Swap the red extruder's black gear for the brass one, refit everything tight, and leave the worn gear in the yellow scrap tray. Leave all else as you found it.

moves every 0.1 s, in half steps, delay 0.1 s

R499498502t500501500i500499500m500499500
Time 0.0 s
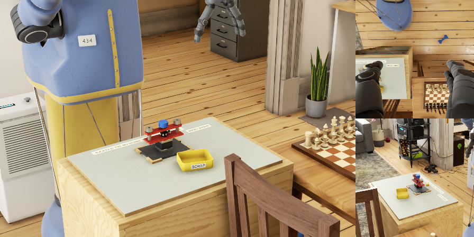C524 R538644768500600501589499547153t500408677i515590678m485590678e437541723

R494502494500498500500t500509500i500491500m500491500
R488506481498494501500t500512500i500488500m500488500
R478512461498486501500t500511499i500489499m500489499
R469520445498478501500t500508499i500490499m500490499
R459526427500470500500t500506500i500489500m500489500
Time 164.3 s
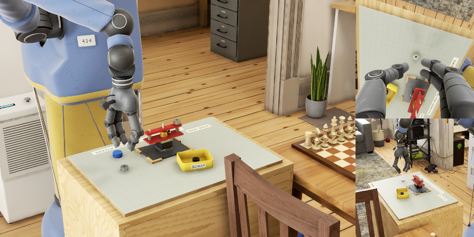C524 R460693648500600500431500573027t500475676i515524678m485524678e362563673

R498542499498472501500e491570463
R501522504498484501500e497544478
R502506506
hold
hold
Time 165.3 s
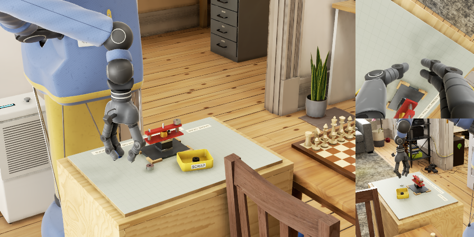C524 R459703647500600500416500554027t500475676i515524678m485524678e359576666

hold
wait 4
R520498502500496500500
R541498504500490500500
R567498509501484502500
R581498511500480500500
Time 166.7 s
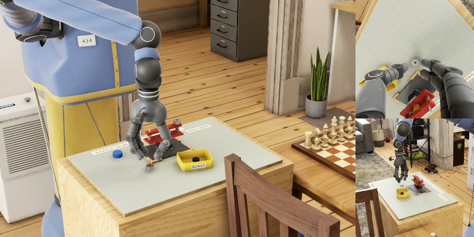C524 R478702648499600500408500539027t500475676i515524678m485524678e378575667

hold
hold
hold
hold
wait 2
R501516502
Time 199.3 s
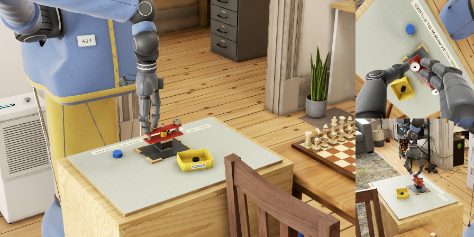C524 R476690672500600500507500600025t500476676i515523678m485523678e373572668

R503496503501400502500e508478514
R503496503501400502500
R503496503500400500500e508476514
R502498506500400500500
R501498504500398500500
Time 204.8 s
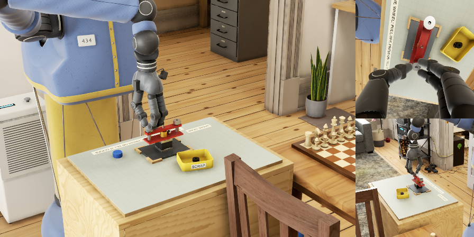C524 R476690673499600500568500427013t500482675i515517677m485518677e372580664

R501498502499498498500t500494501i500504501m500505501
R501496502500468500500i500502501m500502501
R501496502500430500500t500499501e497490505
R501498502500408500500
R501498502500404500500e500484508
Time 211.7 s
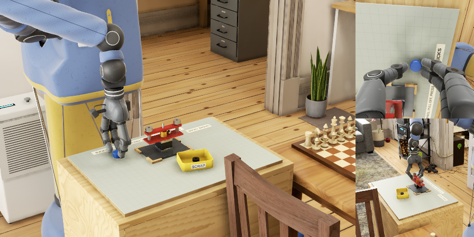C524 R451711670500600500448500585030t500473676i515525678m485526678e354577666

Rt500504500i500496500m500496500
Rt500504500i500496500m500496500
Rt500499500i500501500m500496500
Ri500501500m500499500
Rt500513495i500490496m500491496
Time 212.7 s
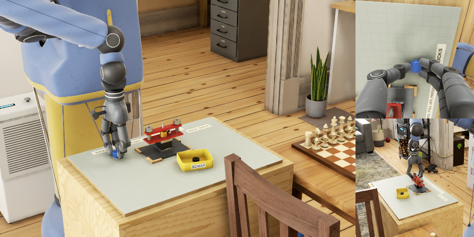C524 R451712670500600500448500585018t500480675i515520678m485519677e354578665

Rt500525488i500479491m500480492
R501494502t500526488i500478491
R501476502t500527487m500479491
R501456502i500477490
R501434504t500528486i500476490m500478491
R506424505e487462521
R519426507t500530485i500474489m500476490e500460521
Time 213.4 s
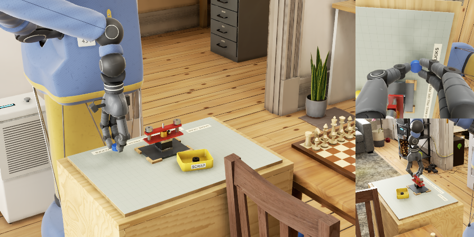C524 R451704670500600500448500585017t500480675i515520677m485519677e352574667

R530436510t500532483i500472488m500474489e515468516
R546448513i500472487m500474488e535476512
R561456515e551478510
R582466521e571482508
R597472525e588488507
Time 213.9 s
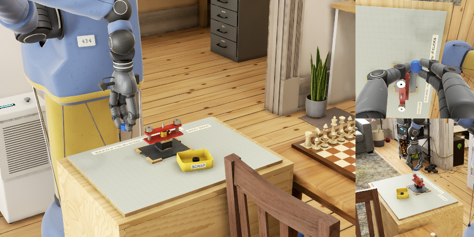C524 R460688672500600500448500585017t500480675i515520677m485519677e358564672

R604480527e597494508
R602484525e593498511
R580496522e571506506
R548508515e546512499
R521508506
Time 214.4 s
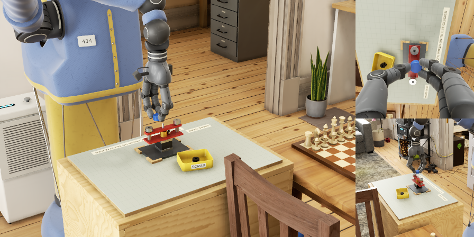C524 R486683678499600500448499585017t500480675i515520677m485519677e382562676

hold
R501498504499500498500
hold
hold
R501496502
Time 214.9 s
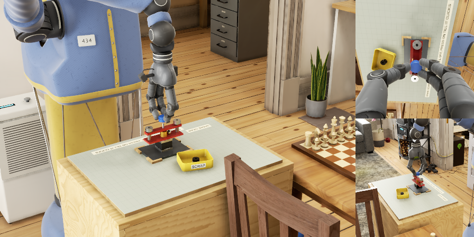C524 R488685679500600500448500585017t500480675i515520677m485519677e385563675

hold
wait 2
R501500504
R501504502
R501506502
R501506502
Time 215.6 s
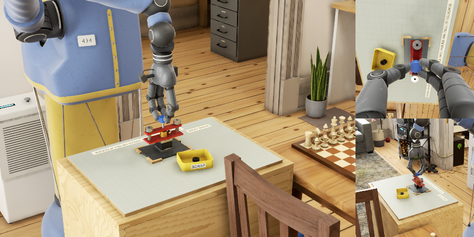C524 R488686679500600500448500585017t500480675i515520677m485519677e385563675

R499506504
R499508504
R501508502
R501508502
R501506502
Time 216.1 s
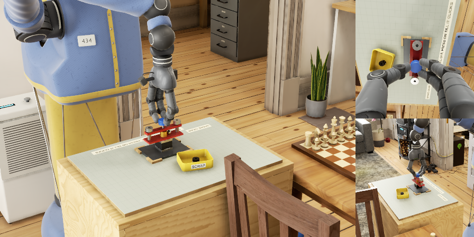C524 R488688679500600500448500585017t500480675i515520677m485519677e385564674

hold
hold
hold
R501502504
R501506504
R501508502
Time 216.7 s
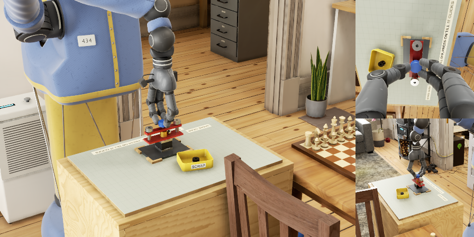C524 R488689679500600500448500585017t500480675i515520677m485519677e385565674

R501512502
R501516502
R501518502
R501518502
hold
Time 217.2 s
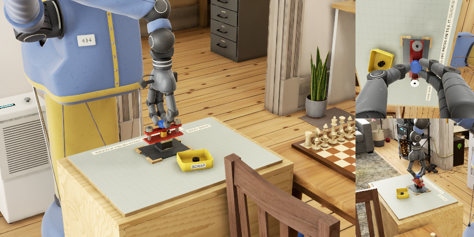C524 R488690679500600500448500585016t500480675i515519677m485519676e386566673

hold
R501508504
R501500504t500525488i500479492m500480492
R501500504t500509497i500493498m500493498
R501500504t500499500i500501500m500501500
Rt500498500i500501500m500502500
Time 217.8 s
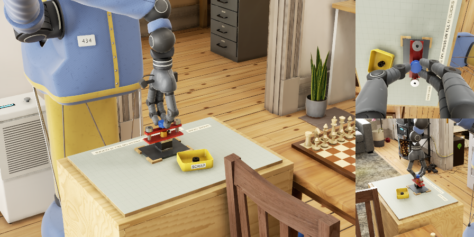C524 R488690679500600500448500585018t500479675i515520677m485519677e386566673

Rt500498500i500502500m500502500
hold
R501496502t500497500i500504500m500504500
R501480502t500485501i500514500m500515501
R501462504t500477501i500524500m500522501e495480512
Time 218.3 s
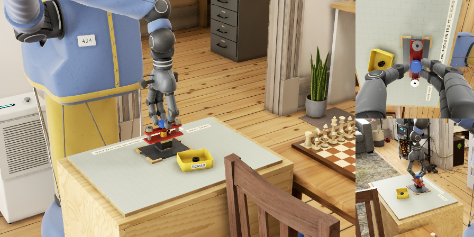C524 R488690679500600500448500585027t500475675i515525677m485524677e386566673

R500440506i500519501m500519501e492466521
R499422509i500510500
R493414517i500503500
R487418527
R482426537
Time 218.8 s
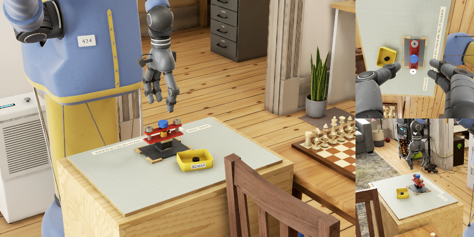C524 R487674680501600500448500585069t500454676i515545678m485544678e381557679

R480432544e477462526
R483446541
R488462531
R495480516
hold
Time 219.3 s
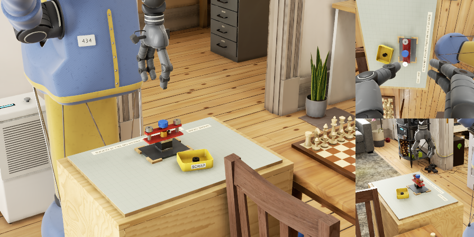C524 R483657690501600500448501585069t500454676i515546678m485545678e375548685

hold
hold
hold
hold
hold
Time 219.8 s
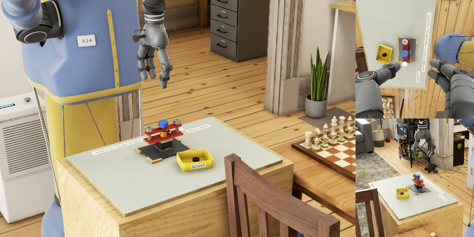C524 R483657690500600500448500585069t500454676i515546678m485545678e375547685

hold
hold
hold
hold
hold
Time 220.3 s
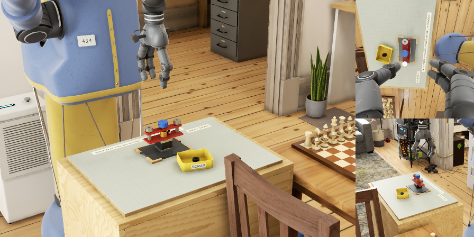C524 R483657690500600500448500585069t500454676i515546678m485545678e375547685

done
